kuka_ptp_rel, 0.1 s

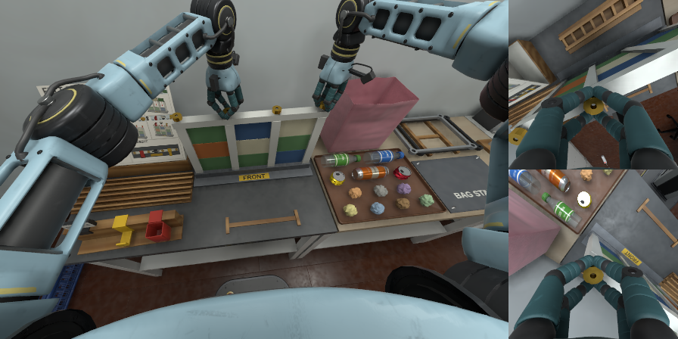R joints 119 34 -125 65 -61 84 73, 584 -277 323, 1 0 -100, -63 78 0, 0, tips 19 -6 131, 19 6 131, -19 6 132, -19 -6 131. L joints 94 0 -76 44 -98 102 -74, 582 23 322, 0 0 -100, -47 -88 0, 0, tips 19 6 130, 19 -6 130, -19 -6 130, -19 8 130. Torso joints 750. Base. Head -6 55. Camera 126 -9 659, 57 -6 -82, -11 -99 0

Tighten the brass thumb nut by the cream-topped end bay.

R: PTP_REL {A1 -0.44, A2 0.30, A3 0.77, A4 -0.04, A5 -0.33, A6 0.44, A7 12.82}
L: PTP_REL {A1 0.03, A2 0.27, A3 -0.35, A4 0.48, A5 0.32, A6 -0.28, A7 -12.47}
